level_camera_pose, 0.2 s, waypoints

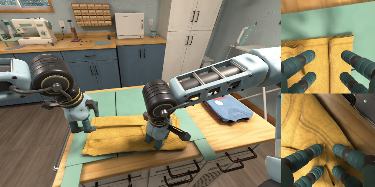R 68 378 233, 12 98 17, -58 21 -79, 13, tips 18 -15 131, 19 14 131, -19 14 131, -19 -14 131. L -183 322 263, 0 97 25, -4 -25 97, 35, tips 18 26 131, 19 -26 131, -19 -26 131, -19 26 131. Base. Camera 1253, 0 60 80, 100 0 0
R517595308512598517442521421013t500500500i500500500m500500500r500500500 L454581316500597525496475597035t500500500i500500500m500500500r500500500 B500500500

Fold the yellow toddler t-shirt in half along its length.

R517594308512598517442521421020t500497500i500505500m500504500r500496500 L454580316499597526496474597035
